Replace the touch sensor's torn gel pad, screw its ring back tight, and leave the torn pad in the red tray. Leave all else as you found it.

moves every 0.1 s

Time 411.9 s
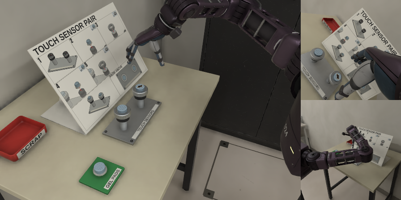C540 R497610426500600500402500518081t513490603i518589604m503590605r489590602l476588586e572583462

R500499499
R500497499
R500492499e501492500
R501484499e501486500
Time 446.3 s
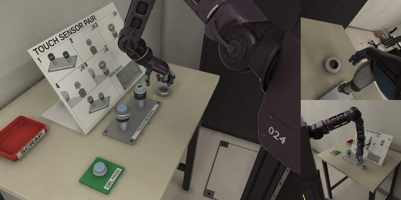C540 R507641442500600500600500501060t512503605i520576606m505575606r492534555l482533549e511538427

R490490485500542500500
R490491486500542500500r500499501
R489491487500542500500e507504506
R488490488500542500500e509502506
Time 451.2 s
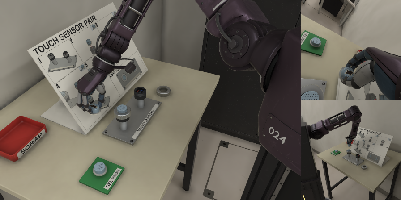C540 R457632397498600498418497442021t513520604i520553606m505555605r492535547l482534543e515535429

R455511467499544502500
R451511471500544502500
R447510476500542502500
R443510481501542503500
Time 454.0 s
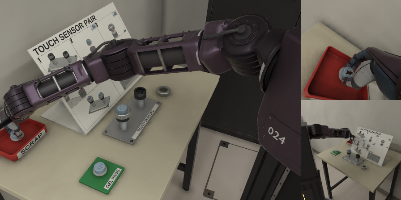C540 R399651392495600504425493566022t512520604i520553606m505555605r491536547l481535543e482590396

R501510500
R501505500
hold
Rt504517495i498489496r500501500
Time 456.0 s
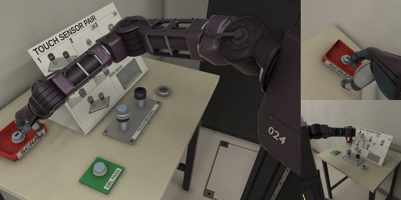C540 R418643383494600503411494545039t512514604i520565605m505565605r491534555l482534549e490582413

R552501477499476497500
R553501477499475497500
R553501477499474497500
R552501477499475497500
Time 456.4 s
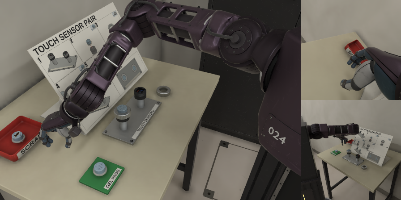C540 R439643373496600501401496512039t512514604i520565605m505565605r491534555l482534549e496573422

R552501477500476497500
R551501477500478497500
R549501478500481497500
R542501481500486498500
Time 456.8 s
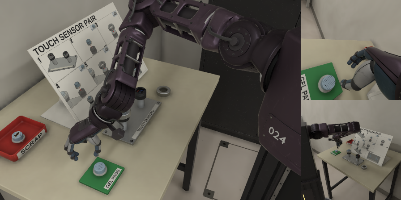C540 R459643364499600500401499484039t512514604i520565605m505565605r491534555l482534549e499568425

R531501486500490499500
R519501491500494499500
R509500495
R503500498
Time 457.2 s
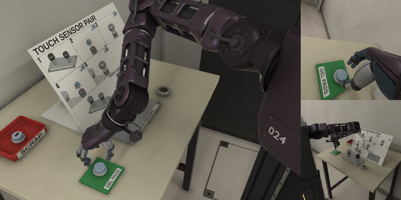C540 R466644361500600501403500476039t512514604i520565605m505565605r491534555l482534549e500568425

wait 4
R500500499
hold
R500500499
R500500499
hold
hold
R500510499
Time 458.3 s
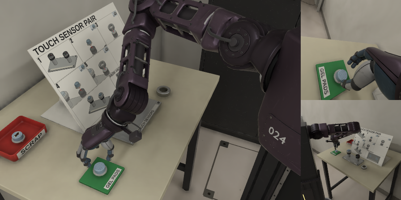C540 R466644361500600500403500477039t512514604i520565605m505565605r491534555l482534549e500568425

R501520500
R501521500
R501515500
R501508499
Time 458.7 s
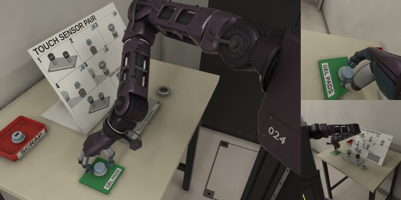C540 R466651361500600500403500476039t512514604i520565605m505565605r491534555l482534549e499573424

hold
hold
hold
R500499499t500512500i500488500m500488500l501499501
hold
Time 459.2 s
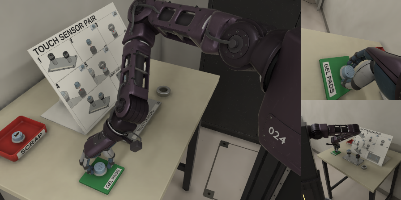C540 R466652361500600500403500477029t512518604i520560605m505560606r491534555l482533550e499573424

Rt500508500i500491500m500492500
Rt501505498i499500499m500497498
Rt502514495i499498498m500494496r500500498l500500498
Rt502519494i499495498m500491496
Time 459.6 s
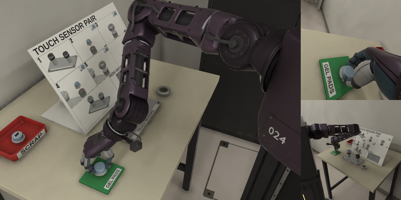C540 R466652361500600500403500477023t513522604i520558605m505558605r491534554l482533549e499573424

R500497499t501513497m500494498r500500497l501500498
R500492499i499493499m499493498l501500498
R503484503500498500500t500512497r500500498
R509474510500493500500r500500498l500500498
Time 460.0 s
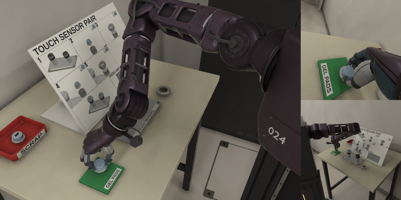C540 R467648362500600500403500474023t513522604i520557605m505557605r492533552l483533547e499570425

R518472520500486500500
R527476533500480500500r500500498l500500498e529438515
R533482541500476500500t501515496i499492498m500492497r500500498
R537485544499472500500t501517495i499491498m500491497r500500498l500501498
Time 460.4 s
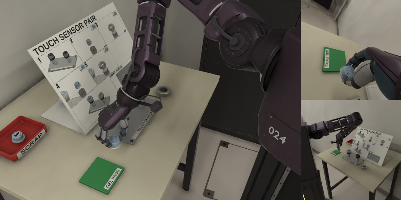C540 R478638376499600500415499448022t513522604i520557605m505557605r492533550l482533545e510547430

R536488545500470499500t501519494i499490497m500490496r500501498
R534489549501468499500
R528490552501467499500t501521494i499489497m500489497l500501499
R523490555500467499500r500501499
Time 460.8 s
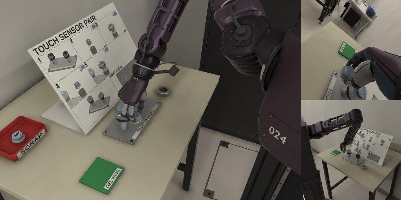C540 R490633395499600500446499416022t512522604i521556605m505557605r492534548l482534543e534538436

R515490557500469498500
R508489558501470499500
R500489556501473499500
R495490552500478499500
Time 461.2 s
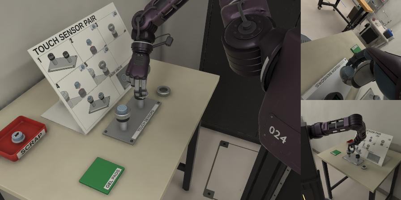C540 R494629419500600500483500401022t512522604i521556605m505557606r492535548l482535543e546542439

R492492543500483499500
R493494532501489500500
R495497518501494500500
R497499507
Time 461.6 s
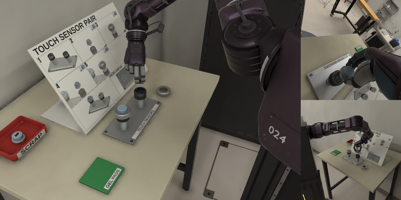C540 R492627431500600499497499400022t512522604i521556605m505557606r492535548l482535543e542546440

Rt502514496i498493498m500492497r500501499
hold
hold
hold
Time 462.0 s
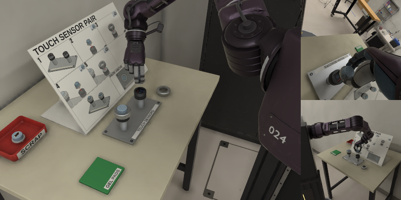C540 R492627431500600500497500400022t512522604i520556605m505557606r492536547l482535543e542546440

R501507499501499500500
R501514498501498500500
R501516498500497500500
R500514498e495513502
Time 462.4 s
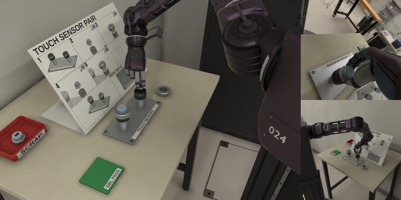C540 R492632431500600500500500400022t512522604i520556605m505557606r492536547l482535543e540548440

R500510499500499500500
R500507499
R500504499
R500504498
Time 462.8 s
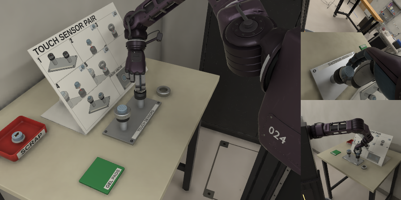C540 R492635431500600500500500400022t512522604i520556605m505557606r492536547l482535543e539551440

R500504498
R499503499t500515496
R500503499t500516495i499492498
R500502499t500515496
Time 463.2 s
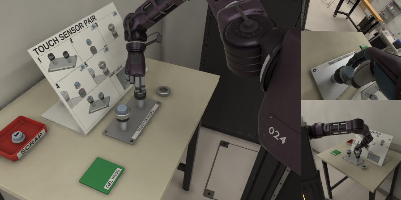C540 R492637431500600500500500400022t512522604i520556605m505557605r492536547l482535543e538551440

R500501499i499493498
Rt501517495i499492498
Rt501520494i499491497m500491497
Rt502522493i498490497m500490497
hold
R500500499
Ri499490497
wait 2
Rt501513496i499494498m500494498
R500500499500501500500t500502500i499499500m500499500
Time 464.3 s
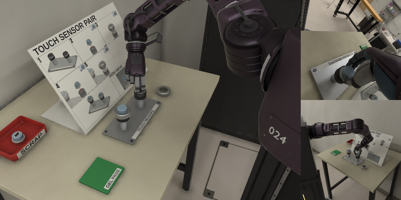C540 R492637431500600500500500400022t512522604i520556605m505557605r492536547l482535543e538552441

R500500499500502500500t500498500i500502500m500502500
R500499499t500496500i500504500m500504500
R500495499t500492500i500508500m500508500r500499501l500500501
R501490499501499500500t501481499i500520500m500520499r500498503l500499503
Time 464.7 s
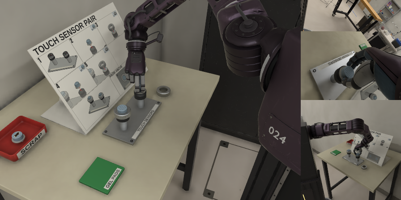C540 R492636431500600500499500400034t512516605i520562605m505563606r492535547l482535543e539551440

R510488501501491500500t501484500i500516500m500516500r500499505
R519491506500481500500i500510500l501499505
R524502513500470500500m501502500r500500502e490497498
R525514518500462499500t500499500r500500503l500499503e473497495
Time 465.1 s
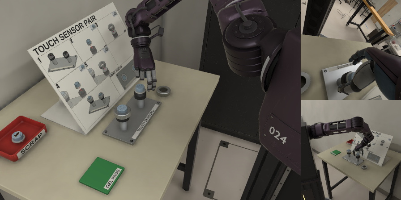C540 R500634435499600500530500405062t513502605i520576605m505577605r492534552l482533548e539548440

R522520521500458499500e462495491
R520521523500458499500l500500501e463500491
R519520525501458500500r500500502e468502491
R518520526501461500500e475506493
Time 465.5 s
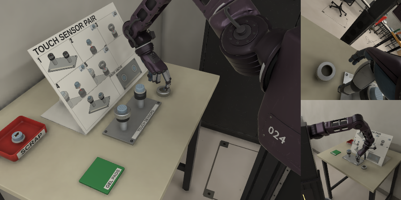C540 R508643445500600500578500437062t513502604i520576605m506576605r492534555l482533550e525548437

R516518523501469500500
R512514519501479500500
R507508511501489500500
hold
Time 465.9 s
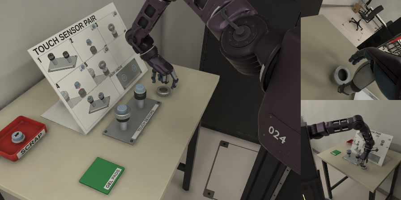C540 R513648452500600500592500460062t513502604i520576605m506576605r492534555l482533550e521550436

hold
hold
hold
R500506498
R500513498
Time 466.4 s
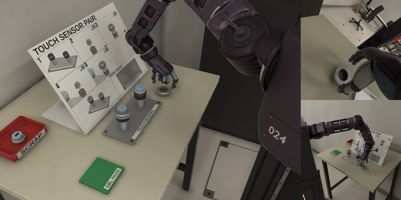C540 R513649452500600500591500460062t513502604i520576605m506576605r492534555l482533550e521551436

R499515499
R500513499
R500511499
R500508498
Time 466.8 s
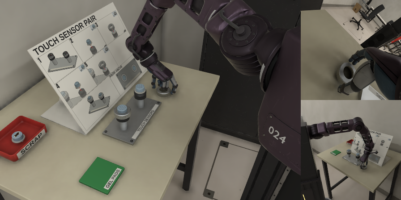C540 R513655452500600500591500460062t513502604i520576605m506576605r492534555l482533550e517555435

R500504498
hold
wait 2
Rt500512500i500488500m500488500
hold
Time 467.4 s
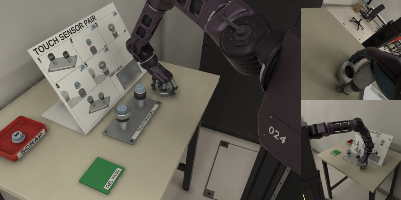C540 R513656452500600500591500460058t513504605i520574605m506574605r492534555l482533550e517556435

Rt500512500i500489500m500488500
Rt500503500i500501500m500499499
Rt501516498i499496499m499495498r500500498l500500499
Rt502527495i499490499m499490497l500500498
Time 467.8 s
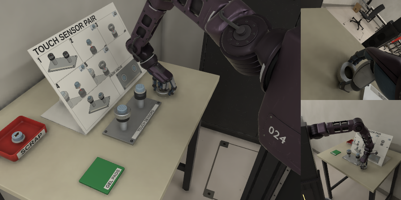C540 R513656452500600500591500460047t513509605i520568605m506569605r492534555l482533550e517556435

R500497499t502529494i499487498m499487497r500500497l501500498
R500493499t502530492i499483497m500483496l501500498
R500485498500495499500i498482497m500482496r500500498l501500498
R499477497500486499500r500500498
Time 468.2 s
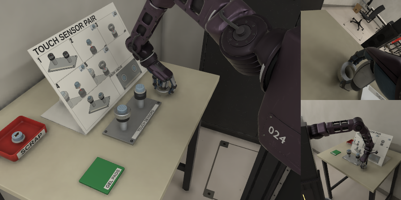C540 R513653452500600500592500462044t513511604i520567605m505568605r492534552l483533547e518554435

R498472496500476500500t502530492i498483497r500500498l500500498
R495469494500467500500
R493471491500463500500t502531492i499485497r499500498l500500498e511476498
R490474489500461500500e510478497
